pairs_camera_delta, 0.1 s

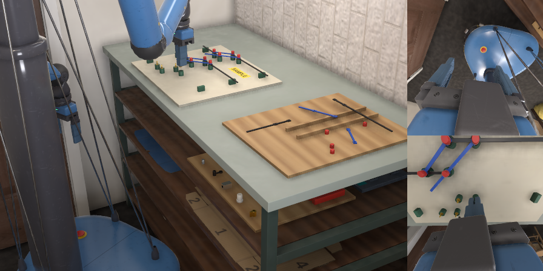R -76 -256 1944, 3 89 46, 59 36 -73, 2. L -472 -2 1942, 4 89 46, 79 26 -56, 94. Base. Camera 1508, -4 -89 -46

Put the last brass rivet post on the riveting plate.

R: position x=+0 y=+9 z=+5 rotation rx=+0.1 ry=+0.0 rz=-0.1 grip=-2 | L: position x=+0 y=+0 z=+0 | base forward=+0 left=+0 turn_left=+0.0
